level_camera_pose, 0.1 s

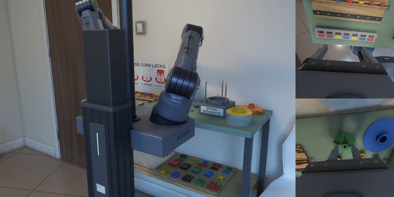R 208 409 1659, 0 100 0, 81 0 -58, 40. L -210 245 1687, 0 100 0, 81 0 -58, 110. Base. Camera 442, 0 24 97, 100 2 0
R552602665500600500581500442040 L447561672500600500581500442110 B500500500

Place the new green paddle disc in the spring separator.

R552604665
